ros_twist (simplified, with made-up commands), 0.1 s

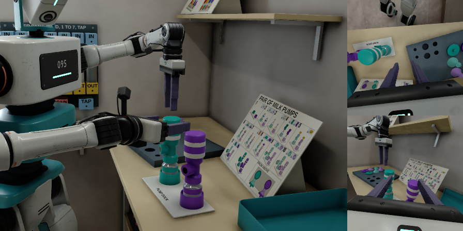R 479 -17 259, 31 94 -14, 95 -32 0, 90. L 401 292 236, 0 -1 -100, -58 82 -1, 46. Base. Camera 714 -959 529, -23 94 -25, 97 24 3

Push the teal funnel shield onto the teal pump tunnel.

right_twist: {linear: {x: 0.003, y: 0.157, z: 0.128}, angular: {x: 0.31, y: -0.11, z: 0.00}}
right_gripper: {position: 0.090}
left_twist: {linear: {x: -0.066, y: 0.212, z: -0.071}, angular: {x: 0.00, y: 0.02, z: 0.46}}
left_gripper: {position: 0.046}
cmd_vel: {linear: {x: 0.000, y: 0.000}, angular: {z: 0.00}}
